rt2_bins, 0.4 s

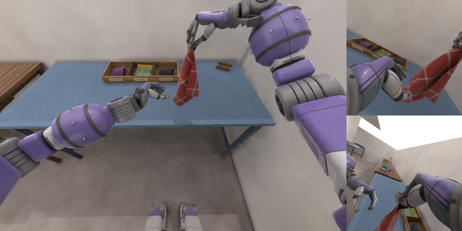R 600 -70 401, 4 49 -87, 33 82 47, 0, tips 12 42 124, 22 48 125, 4 51 127, -12 47 122. L 521 41 232, 35 -81 -48, -92 -40 0, 40, tips 15 -19 124, 21 -74 126, 4 -74 126, -13 -75 122. Base. Head 0 54. Camera 122 0 601, 59 0 -81, 0 -100 0

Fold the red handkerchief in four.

0 132 134 128 127 128 156 255 128 128 128 128 128 128 128 128 128 128 128 128 123 120 138 106 119 132 146 128 128 128 128 128 128 128 128 128 128 128 128 128 128 128 128 128
